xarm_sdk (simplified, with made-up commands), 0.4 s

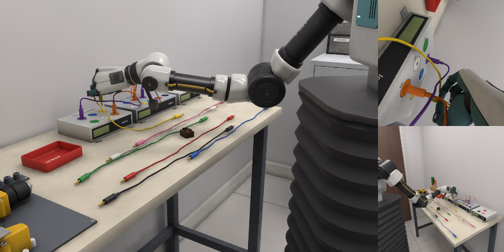R 668 -452 102, 55 -71 -44, 81 58 8, 0, tips 18 34 107, 20 54 108, 7 45 62, -10 43 56, -22 42 51. Base. Camera 405 683 390, -2 -94 -33, -100 2 -1
arm.set_servo_cartesian([668.1, -451.8, 102.1, 170.1, 63.7, 116.9])
arm.set_gripper_position(4)
arm.move_thumb(17.7, 34.3, 106.6)
arm.move_index(19.8, 54.4, 108.4)
arm.move_middle(6.6, 45.0, 62.4)
arm.move_ring(-9.9, 42.8, 55.6)
arm.move_little(-22.1, 41.7, 50.8)
base.move(0.0, 0.0, 0.0)

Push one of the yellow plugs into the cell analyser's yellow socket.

arm.set_servo_cartesian([690.1, -417.8, 101.1, 170.1, 63.5, 119.9])
arm.set_gripper_position(0)
arm.move_thumb(18.2, 44.4, 101.3)
arm.move_index(20.6, 44.5, 102.3)
arm.move_middle(6.6, 44.7, 63.1)
arm.move_ring(-10.2, 42.6, 55.7)
arm.move_little(-21.3, 42.1, 51.3)
base.move(-0.3, 0.0, -2.5)
